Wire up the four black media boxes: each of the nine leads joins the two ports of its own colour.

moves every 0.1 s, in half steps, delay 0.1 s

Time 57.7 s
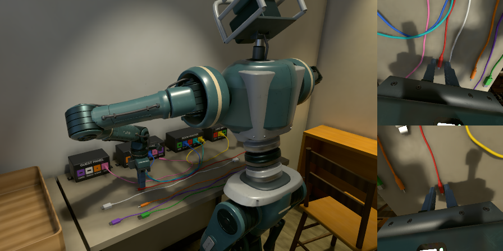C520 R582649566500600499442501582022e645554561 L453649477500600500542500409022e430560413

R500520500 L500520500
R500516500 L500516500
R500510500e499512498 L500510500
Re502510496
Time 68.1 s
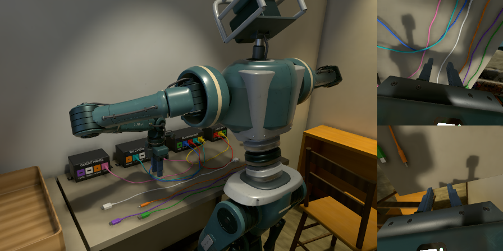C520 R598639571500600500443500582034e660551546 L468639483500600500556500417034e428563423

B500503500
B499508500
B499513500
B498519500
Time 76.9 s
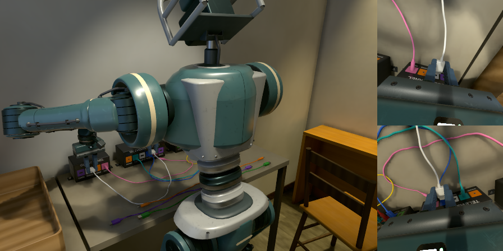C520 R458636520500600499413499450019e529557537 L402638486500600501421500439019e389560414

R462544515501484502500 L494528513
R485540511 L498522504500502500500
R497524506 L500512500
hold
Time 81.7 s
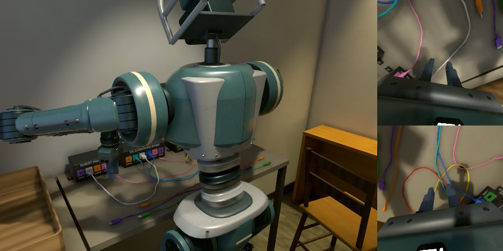C520 R524635536499600500402499522030e590553536 L429636472500600501485501401030e388562410

R606500510501532497500 L546500468498468501500
R608500511501532497500 L548500467500466500500
R606500510500532500500 L548500467500466500500e501508506
R606502510500532500500 L546502468500466500500
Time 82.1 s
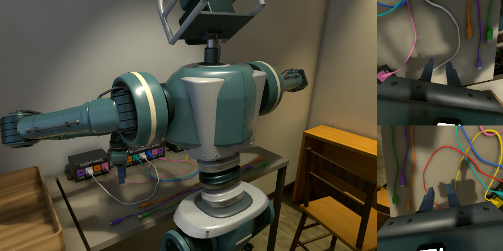C520 R544636538499600500409499542030e611551522 L438636465500600500507500400030e389565410

R606502510499532498500 L546504468500466500500
R607502512499534498500 L548506467499466498500
R606502510500532500500e543496422 L546506468499468498500
R603508510500532500500e535500429 L545508469500468500500
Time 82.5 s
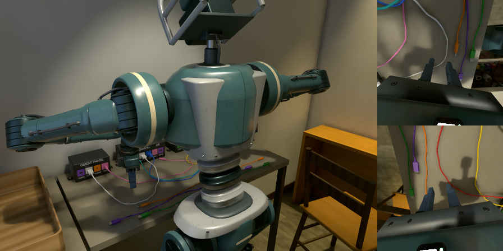C520 R567636540500600500423500563030e625549505 L448637458500600500532500405030e390568412

R597514511500530500500e525500444 L543510470500468500500e503520510
R582514510499524498500e516498460 L536510474500472500500e513524511
R564514507501520497500 L528510481500480500500
R534508503 L516506488500490500500
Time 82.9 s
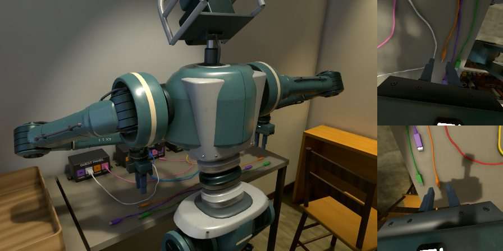C520 R590638543499600500440500580030e631549492 L458639452500600500554500416030e392574415

R512502500500504500500
R500500500
hold
R497502499500500500492 L498504501498500501493
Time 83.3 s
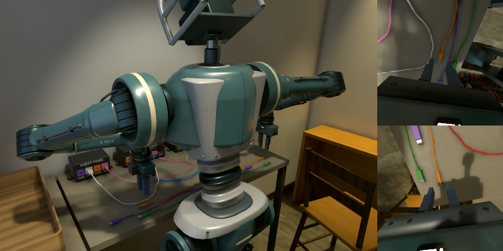C520 R593639543500600500443500582030e632549490 L460639451500600500557500418030e393576415

R488506491 L502522499498504501500
R480512486 L506540499500510500500
R485524490 L504546500
R495536496 L500546500
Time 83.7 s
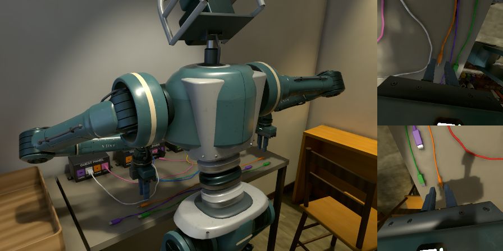C520 R590641541500600500443500582022e631549491 L460644451500600500554500416023e394579416

R501542497 L500538500
R500540500502500499500 L500528500
R501534502 L500520500
R500528500 L500516500
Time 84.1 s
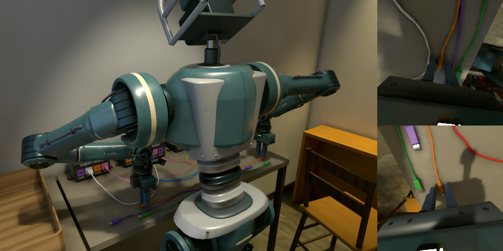C520 R590650541500600500443500582022e629549496 L460653451500600500553500415023e396582415

R500520500
R500516500 L500502500
hold
R500504500
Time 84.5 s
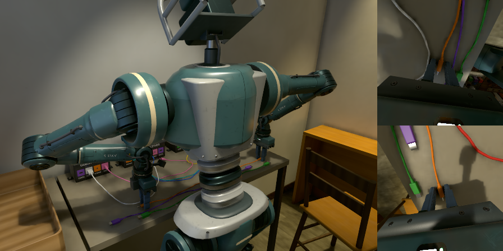C520 R590654541500600501443499582022e628549500 L460654451500600500553500415023e396583415

R500504500500500500478 L500502500497500499477
hold
L500504500500500500500
hold
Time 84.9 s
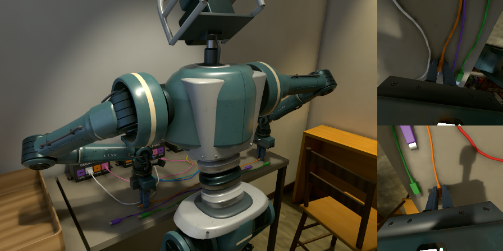C520 R590654541500600501443499582010e628549500 L460654451500600500553500415010e396583415

hold
hold
hold
hold
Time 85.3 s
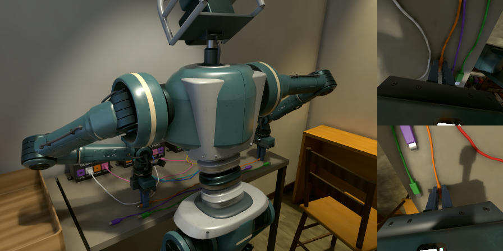C520 R590654541500600501443499582009e628549500 L460654451500600501553501415010e396583415

R492480514500496500500 L499492503
R479456528500492500500 L493480508497502499500
R467432538498484501500 L488466519500512500500
R456420540498476501500 L485460522500522500500
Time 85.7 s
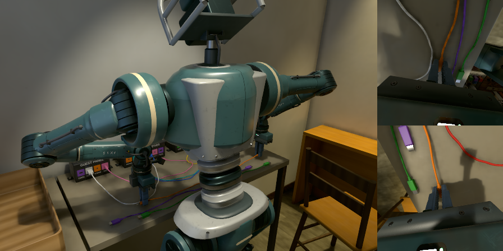C520 R587648545500600500439500579009e628549500 L459651452500600499552499414010e395582415

R434430526500472500500 L484458523500528500500
R413450509500470500500 L482460524500530500500
R398472492500470500500 L480462525500530500500
R395488478500470500500 L477464527500530500500
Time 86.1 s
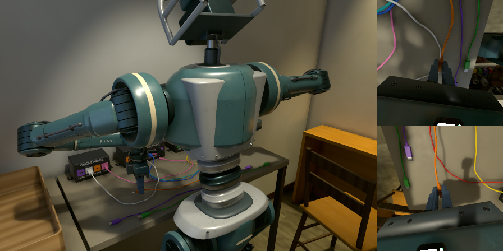C520 R571634549500600500424500565009e625550504 L455642457500600500532500405010e393575417

R394498469500470500500 L470470529500530500500
R394502469500470500500 L468476528500530500500e490466499
R393502467498470501500e434504570 L464482530500530500500e489466497
R396502468498472501500 L463486531500530500500
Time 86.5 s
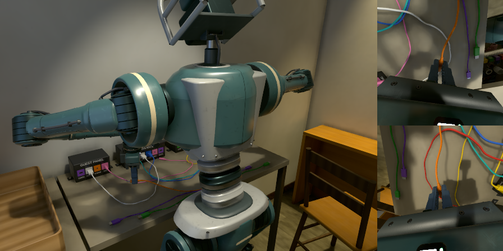C520 R548634542500600500411500546009e615551518 L449636464500600500510500400010e391567418

R397500470500472500500 L462490529500530500500
R396502468500470500500 L459494529500530500500
R393502467501470502500 L456498528500530500500
R393500467499472503500e401504548 L456500528502530499500
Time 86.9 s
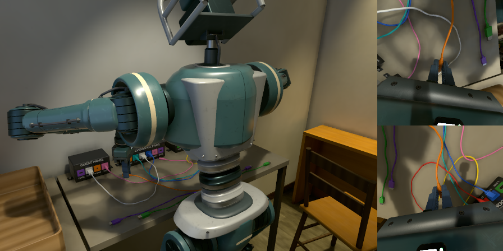C520 R525634535500600500403500525009e597552532 L440634470500600500487500401010e390562417

R393500467498470501500e391500543 L459502529502530499500
R394500469500470500500 L456502528501530502500
R394502469501472502500 L456502528501530502500
R395502466501470502500 L458502527500530500500
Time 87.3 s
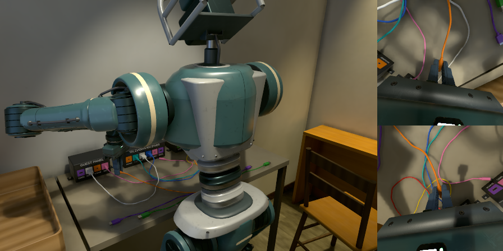C520 R502634528500600500400500503009e574553542 L431634476500600500465500406010e389560416

R396500468500470500500 L458502527500530500500
R396500468498472501500 L458502527500532500500
R393500467498470501500 L459502529500532500500
R396500468501470502500 L459504529501530502500
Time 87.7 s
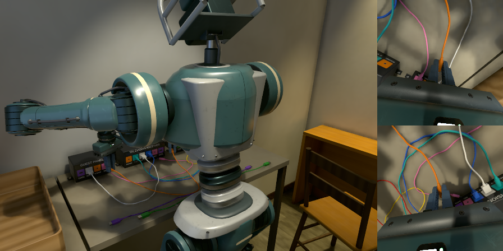C520 R479634521500600499402500481009e550556543 L421635482500600500445500417010e389559417

R395500466501470502500 L457506530501530502500
R397500470501472502500 L459508529500530500500
R395502471500472500500 L463512528500530500500
R397508474498472501500 L468520528500530500500
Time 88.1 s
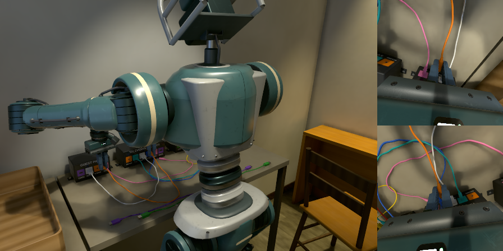C520 R457635514500600500409500460009e527559536 L412636488500600500427500431010e389559419

R410522488499472503500 L476528526500522500500
R429538504501476502500 L483534519500512500500
R457544513501486502500 L493530511
R482542513 L498522504501502502500
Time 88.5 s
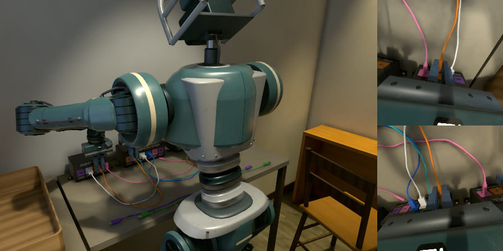C520 R439640512500600499418500443010e510563525 L407642493500600500418500442010e391562423

R496526509 L500512500
hold
R501500502
L500500500
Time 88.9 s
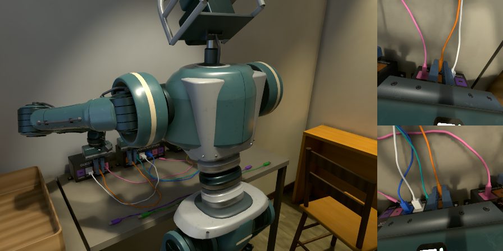C520 R437645513500600499418499442010e508567522 L407644493499600500418500443010e392563424

R501500502
hold
hold
R501500502
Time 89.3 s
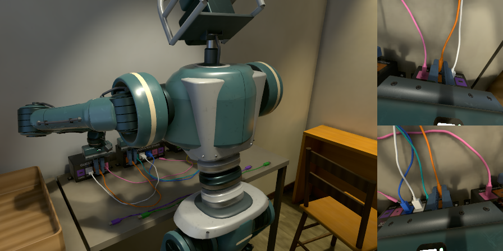C520 R437645514500600499418499443010e508567522 L407644493499600500418500443010e392563424

hold
hold
hold
R498500504 L499500505
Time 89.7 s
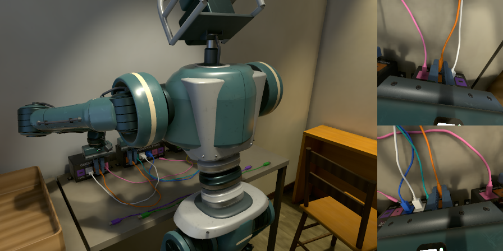C520 R438645514500600499418499443010e508567522 L407644493499600500418500443010e392563424

R493500508 L494500510
R492502509 L493500511
R493500508 L492500509
R493500508 L493500508
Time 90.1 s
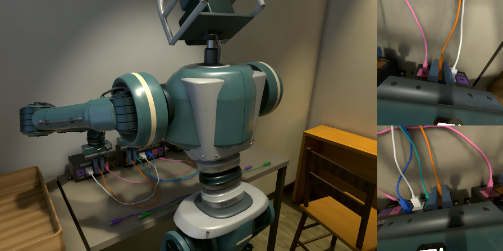C520 R436645515500600499418499443010e507567522 L406644495500600500418500443010e392563425

R493500511 L493500511502500499500
R489500518503498501500 L489500518503500501500
R483500526506500503500 L482502524504500502500
R479502528507500505500 L479502528506500503500
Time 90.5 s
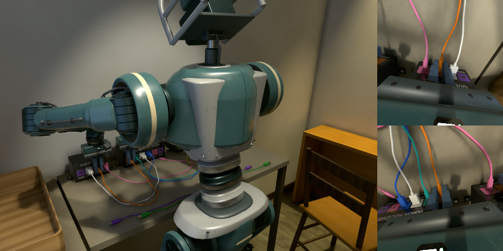C520 R435645517500600500419500442010e506567520 L405644497500600501418500443010e393564427

R477502532508500507500 L479502531509500504500
R481502527 L481502527507500505500
hold
hold
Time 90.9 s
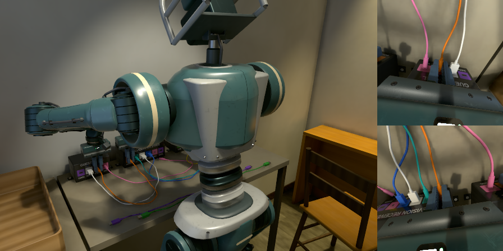C520 R434645518500600501418500442010e504568518 L404644498499600501418500443010e394564428

R491500512502500503500 L491502512503500501500
R500500500498500501511 L500500500501500497511
R501500497497500499500 L501500497
L502502496500500500500
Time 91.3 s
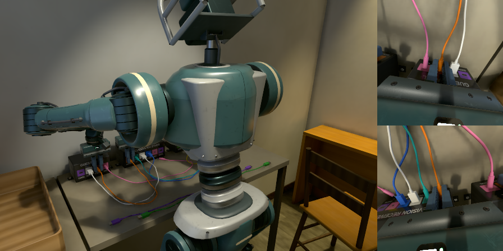C520 R434645518500600500418500442010e505567519 L404644499500600501418501443013e393564428

R501500497 L501500497
R502496499 L500498500e499490503
R501478502500502500500 L498488501
R507456500500506500509 L502474499500498500500
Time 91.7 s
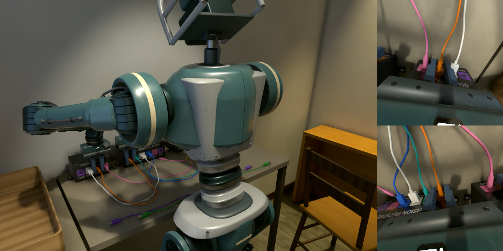C520 R434644518500600500418500442021e505567520 L404644498500600501418501443021e393563428

R537456504500518500500 L504464491500488500500
R570468508500528500500 L507464480500478500509
R592482511500534500500 L513474467500470500500
R601494511500536500500e590478556 L519484457500466500500
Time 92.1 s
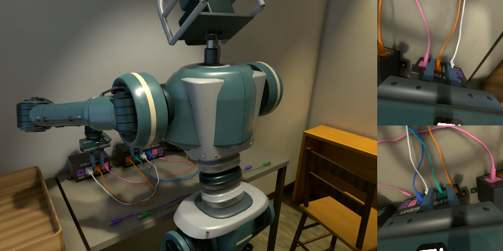C520 R445636519500600500410500456030e513562528 L405637495500600501425501434029e391560425

R603502510500536500500 L520494451500464500500
R604502511499536498500 L519500450500462500500
R604502511499536498500 L519502450499464498500
R604502511499536498500 L519500450497464499500
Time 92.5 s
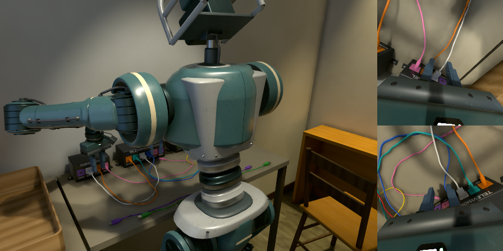C520 R467636522500600500402500481030e533558539 L410636484500600501446501416030e389558416

R603502510500536500500 L521500449498464501500
R603502510500536500500 L519500450500462500500
R601500511499536498500 L519500450500462500500
R601500511499534498500 L520500451500464500500
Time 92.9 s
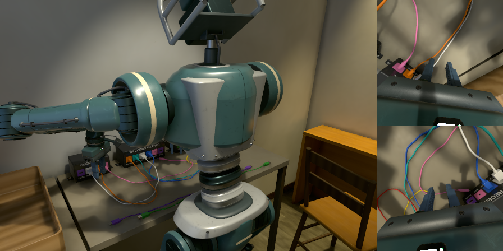C520 R489636524499600500400499509030e555557543 L414636473500600501472501404030e387558407

R604502511499534498500 L520500451499464498500
R604502511500536500500 L519500450499464498500
R604500511500536500500 L519500450500464500500
R600500509499536498500 L519502450498464501500
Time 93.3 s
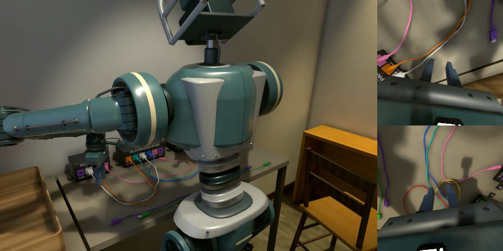C520 R512636526499600500406499535030e578556540 L418636462500600501498501400030e387558398

R603502510501536497500 L519506450498462501500
R603502510501534497500 L519510450500462500500
R603504510500534500500 L520514451500464500500
R601510511500536500500 L519518452500464500500
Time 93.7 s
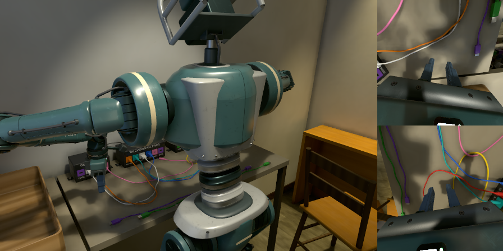C520 R534636529500600500419500558030e601554530 L423637452500600500526500404030e388559389

R597520511500536500500 L518520455499464498500
R591528510499532498500 L515520459499466498500
R577530509499528498500 L512518465500472500500e505498481
R556526505502522499500 L510514473500478500500
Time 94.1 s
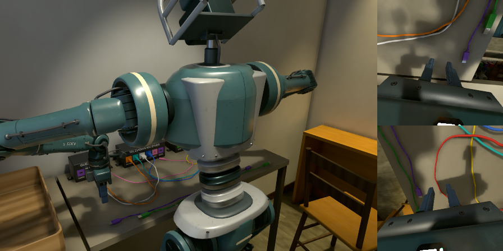C520 R554640531500600500436500577030e617552516 L426642442500600500550500414030e390560382

R532516503502512499500 L505508485
hold
L500502500500500500500
hold
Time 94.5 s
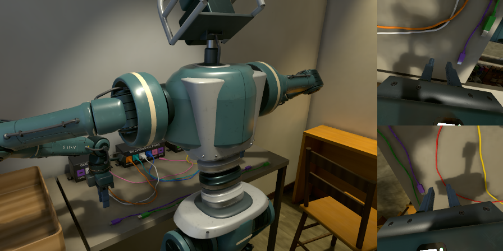C520 R560643531500600501442500582030e621551511 L427643439500600500557500418030e390560380

hold
hold
hold
R497500499
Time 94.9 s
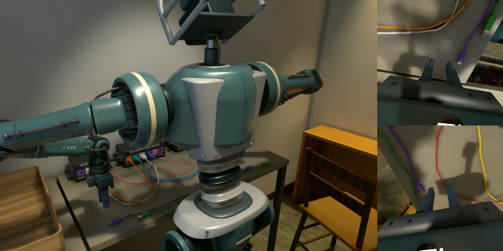C520 R560643531500600501442500582030e621551511 L427643439500600500557500418030e390560380

hold
hold
hold
B496499500
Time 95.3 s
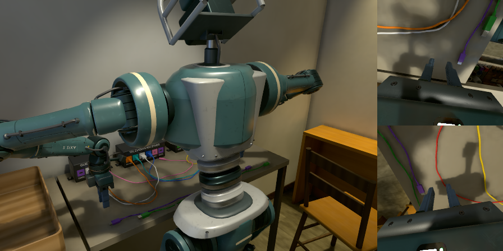C520 R559643531500600501442500582030e621551511 L427643439500600500557500418030e390560380

B484496500
L502498499 B470493500
B463492500
B467492500
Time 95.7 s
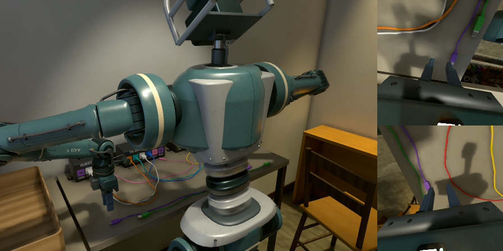C520 R564643527501600500442500582030e626551507 L432643435501600500557500418030e395560376

B481495500
hold
hold
hold
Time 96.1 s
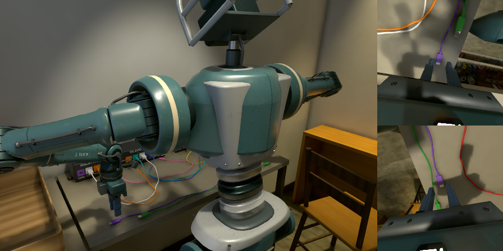C520 R572643521500600501442500582030e633551500 L440643429500600500557500418030e402560369

hold
hold
hold
R527498519500496500470 L503506501
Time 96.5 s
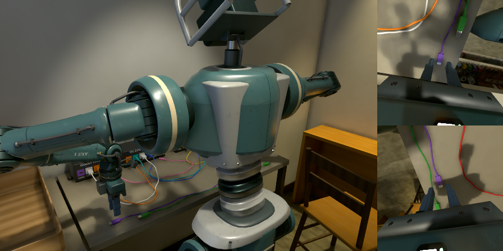C520 R571643521500600501442500582030e632551501 L439643429500600500557500418030e402560370

R551498533498492501500 L508514502
R539508524 L507528500
R513520506500498500500 L502540499
R500530500 L498538501
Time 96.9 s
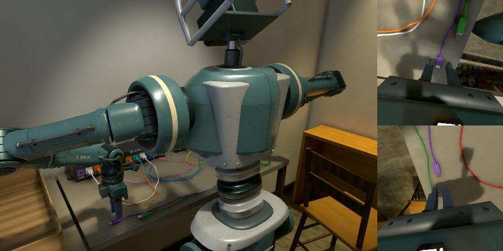C520 R578644525500600500440500580012e635550497 L440646429500600500557500418030e402562371

R500536500 L500528500
R500534500 L500520500
R500528500 L500516500
R500520500 L500510500
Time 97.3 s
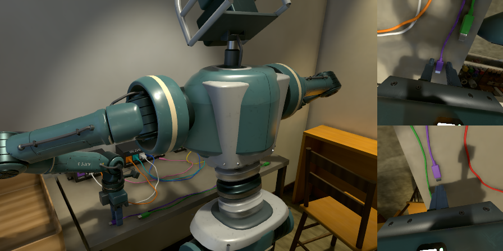C520 R578651525500600500439500579000e633551501 L440654429500600500557500418030e402564373

R500512500500500500523
hold
R498502501
hold
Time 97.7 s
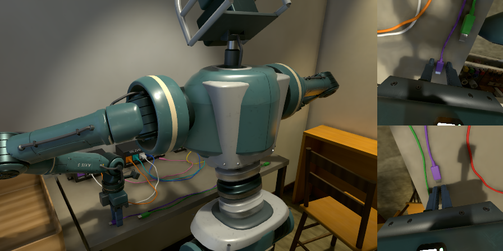C520 R579654525500600500439500580012e631552502 L440654429500600500557500418029e402565374

hold
hold
hold
R498500501
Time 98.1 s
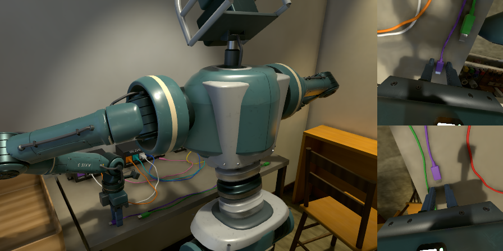C520 R578654525500600500439500579023e631552502 L440654429500600500557500418029e402565374

R495500499
R485500490
R477500481
R474500478
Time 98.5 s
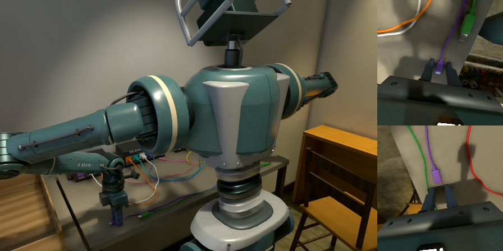C520 R576654524500600500439500579023e631552503 L440654429500600500557500418029e402565374

R472500479
R472500479
R473502481
R484504488
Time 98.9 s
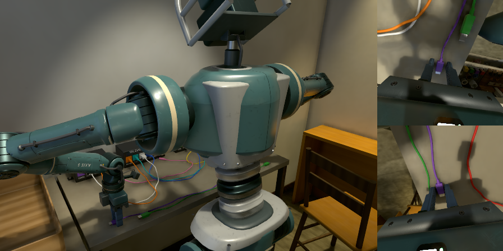C520 R570654519500600500439500580023e628553506 L440654429500600500557500418029e402565374

L500504500
R496506498498500501477 L500504500498498501471
hold
L500504500499500498500
